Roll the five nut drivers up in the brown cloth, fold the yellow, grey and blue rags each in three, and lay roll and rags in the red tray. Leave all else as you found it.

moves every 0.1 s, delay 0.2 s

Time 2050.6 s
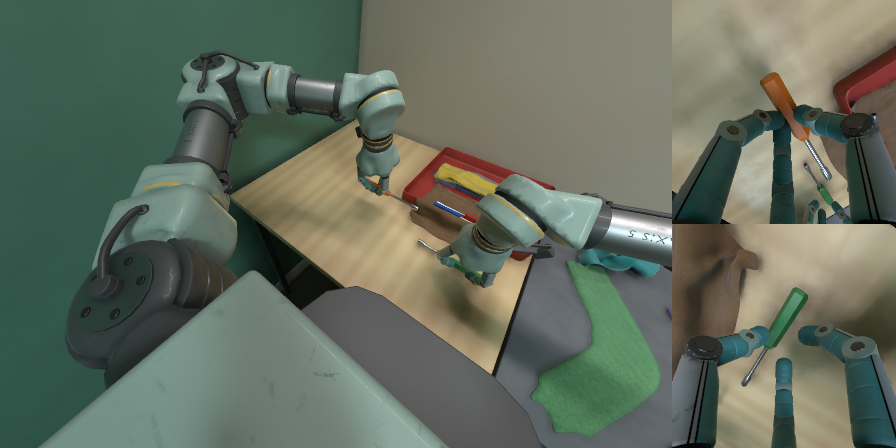C550 R567607310520596521434529430032t500476646i521512647m479512646e611539256 L524595360516597519563476574007t500519646i506495647m494494646e445535357

R500501499
R501503499
R501506500
R501506500
R501507500
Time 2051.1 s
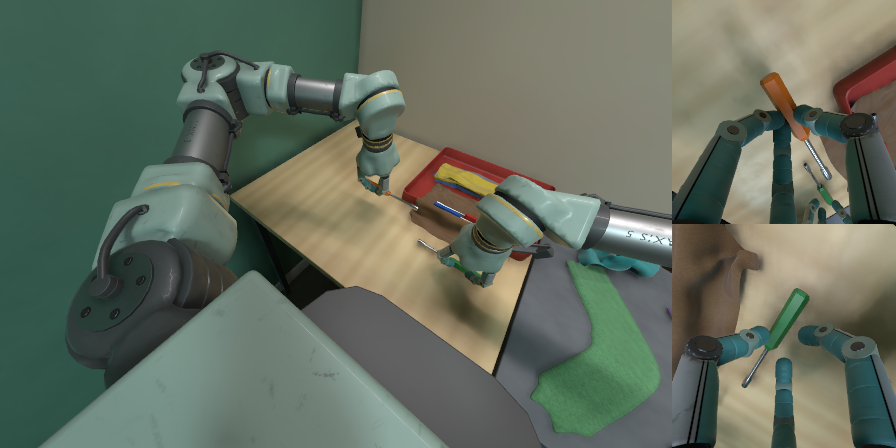C550 R568607311520596521434529430032t500476646i521512647m479512646e611539256 L524595361516597519563475574007t500519646i506495647m494494646e445535357

R501507500500499499500
R502507500
R502507500
R501505500
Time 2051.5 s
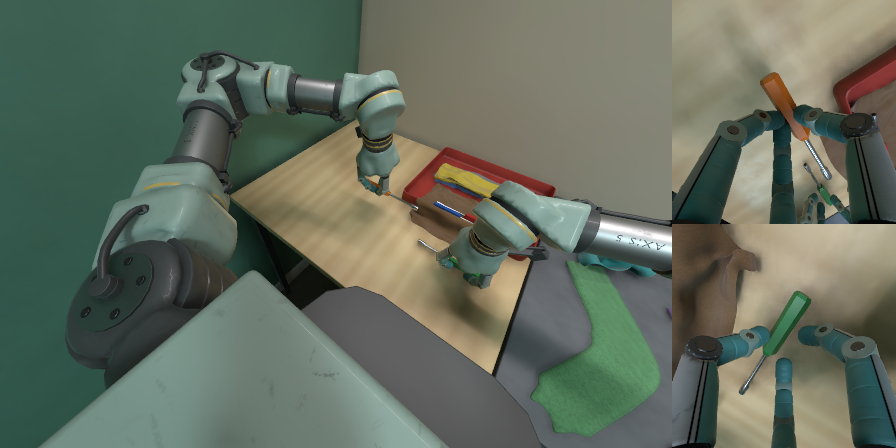C550 R568610311520596521435529430032t500476646i521512647m479512646e611541256 L524595360516597519563476574007t500519646i506495647m494494646e445535357

R501504500
hold
hold
hold
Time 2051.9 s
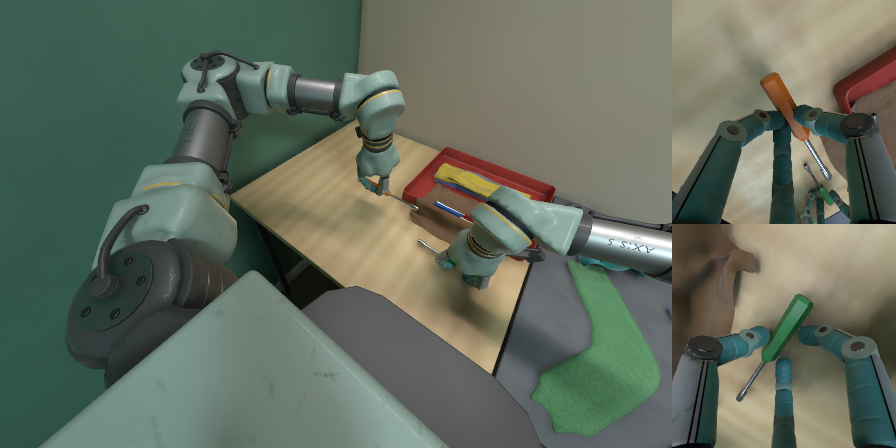C550 R569613312520596521435529430032t500476646i521512647m479512646e611543256 L524595360516597519563476574007t500519646i506495647m494494646e445535357

Rt500505500i496498500m504498500
hold
Rt500505500i496498500m504498500
Rt500505500i496497500m504498500
Rt500499500i496497500m504498500
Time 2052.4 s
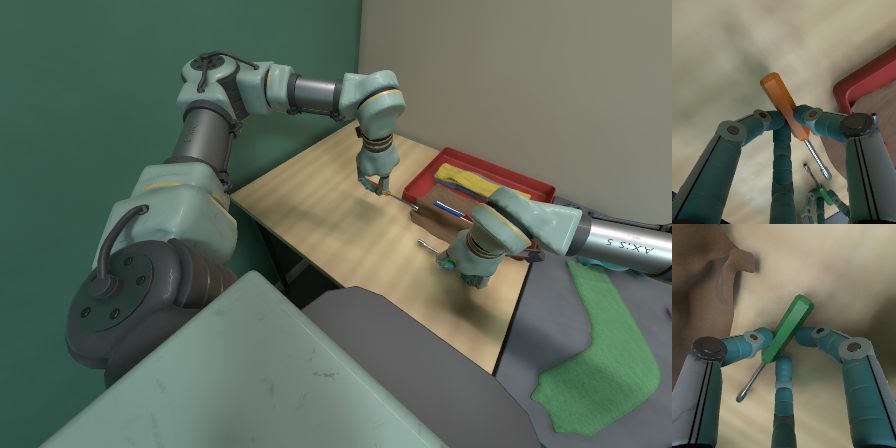C550 R569613312520596521435529430025t500480647i518511647m482510646e611543256 L524595360516597519563476574007t500519646i506495647m494494646e445535357

Rt500499500i495497500m504497500
Ri494497500m505497500
Ri494497500m505497500
Ri494496499m505497499
Ri494496499m505496499
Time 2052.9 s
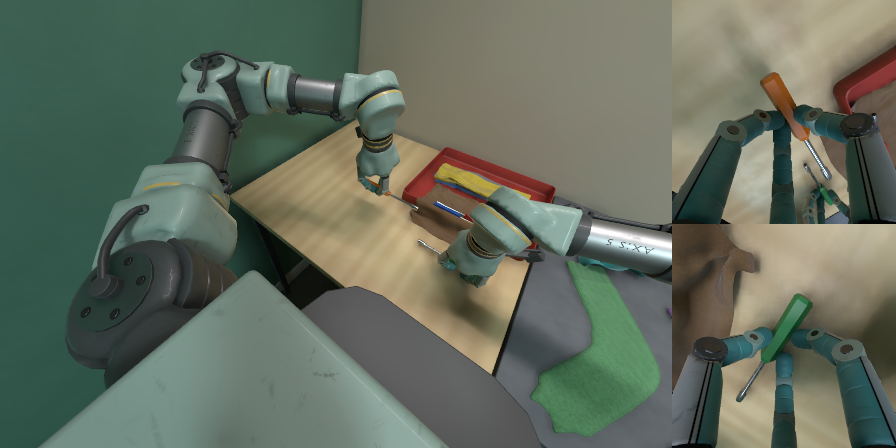C550 R569613312520596521435529430020t500479647i514508647m486508647e611543256 L524595361516597519563476574007t500519646i506495647m494494646e445535357

Ri494496499m505496499
Ri494496499m505497500
Ri495496499m505497500
Rt500503499i497497498
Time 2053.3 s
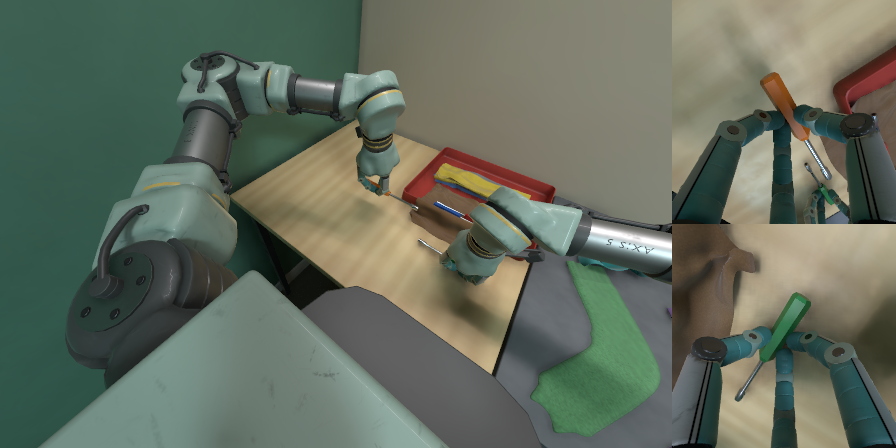C550 R569613312520596521435529430013t500477648i509506648m491506647e611543256 L524595361516597519563476574007t500519646i506495647m494494646e445535357

Rt500508497i492494495m507495495
Rt500513494i486491490m512492490
Rt500516493i483489488m516490488
hold
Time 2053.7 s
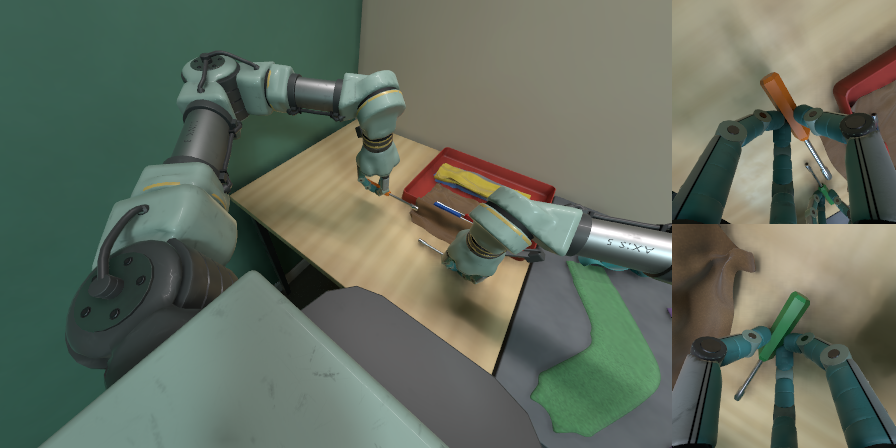C550 R569613312520596521435529430010t500477648i506504647m493505648e611543256 L524595361516597519563475574007t500519646i506495647m494494646e445536357

hold
hold
hold
hold
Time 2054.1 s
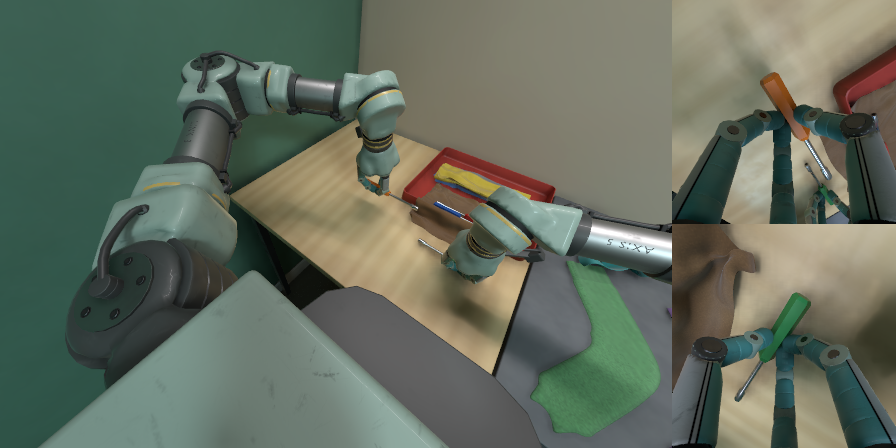C550 R569613312520596521435529430007t500480646i505504647m494505646e611543256 L524595361516597519563476574007t500519646i506495647m494494646e445536357

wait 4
R500496499
R500491499
R500487499
R500485499
R501485500500500501500
R502484502
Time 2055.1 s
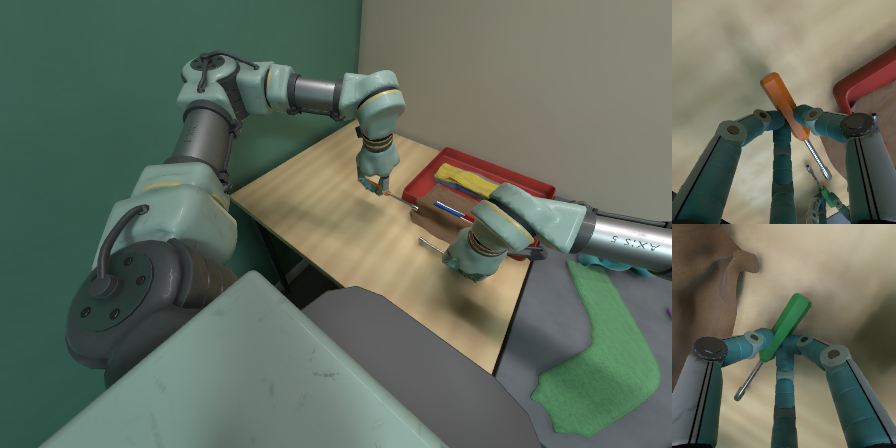C550 R569611312520596521435529430007t500480646i505505647m494505646e611542256 L524595360516597519563476574007t500519646i506495647m494494646e445535357

R505482506499500502500
R508480509499500502500
R510479512498500502500
R511480514498499503500
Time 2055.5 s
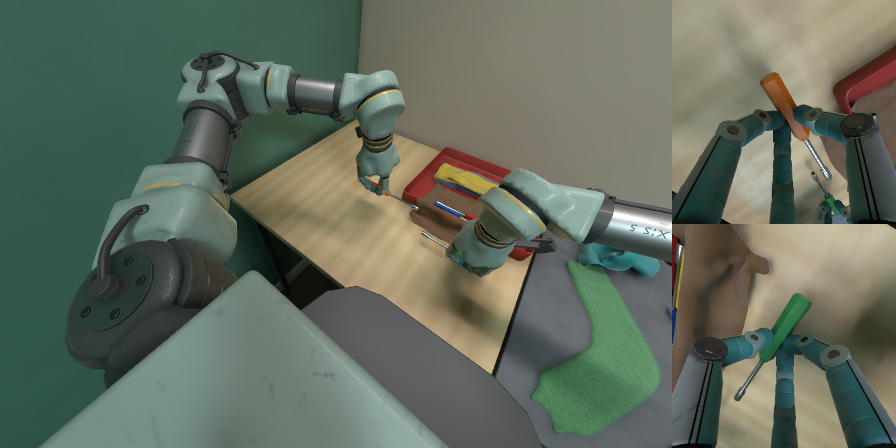C550 R569605313519596521435528429007t500480646i505505647m494505647e611538255 L524595360516597519563475574007t500519646i506495647m494494646e445535357

R512483517497499503500
R514488520497499504500
R515493523496499503500
R515495524496499504500
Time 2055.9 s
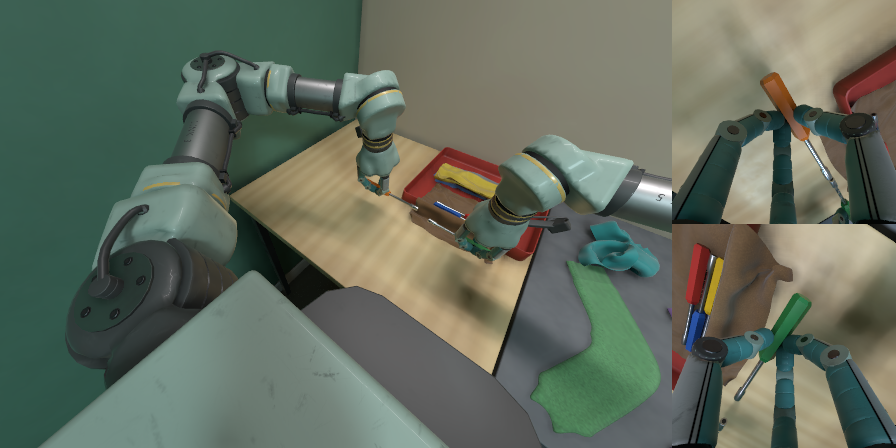C550 R573599318516597518435524428007t500480646i505505647m494505647e610535255 L524595360516597519563475574007t500519646i506495647m494494646e445535357

R515496525496500504500
R516496524496500504500
R516497524496500503500
R516497524496499503500
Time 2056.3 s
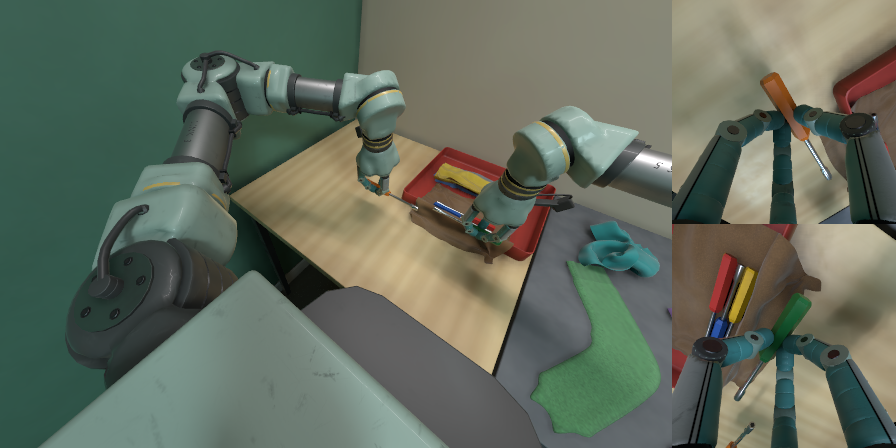C550 R578597327511599513434516426007t500480646i505505647m494505647e607534258 L524595360516597519563476574007t500519646i506495647m494494646e445535357

R515498524496499504500
R514499522495499504500
R512503518495500505500
R509506513496500505500
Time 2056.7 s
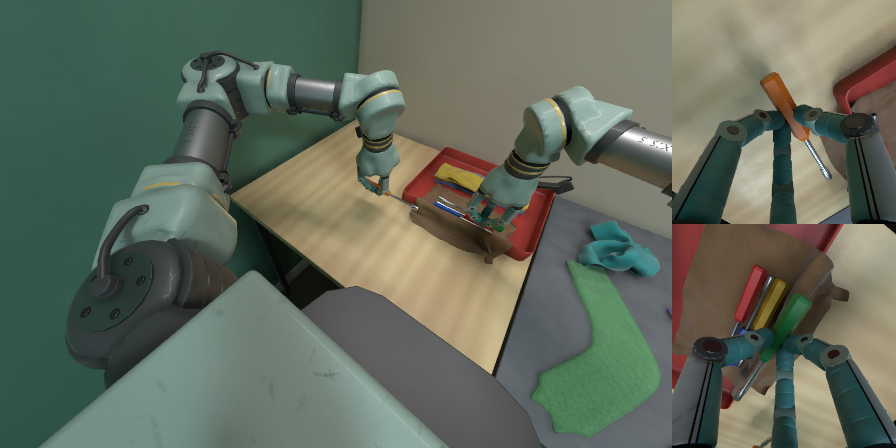C550 R584596336506600507434509425007t500480646i505505647m494505647e602534264 L524595360516597519563475574007t500519646i506495647m494494646e445535357

R507509509497501505500
R505511506497501504500 L500498498
R503510504498500503500
R502509502498500502500
